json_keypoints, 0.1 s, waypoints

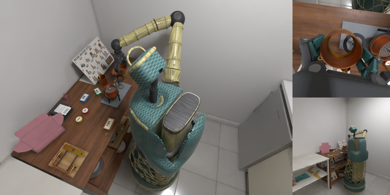R 566 -235 210, 0 -1 -100, -13 99 -1, 97. Base. Camera -254 440 1091, 39 -49 -78, -79 -62 -1
{"arm": {"points": [566.2, -232.8, 330.2, 573.4, -292.4, 211.1, 558.5, -176.7, 209.4]}, "base": [0.0, 0.0, 0.000]}

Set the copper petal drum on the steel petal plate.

{"arm": {"points": [536.3, -112.9, 354.4, 554.2, -163.9, 234.7, 517.1, -63.7, 234.1]}}
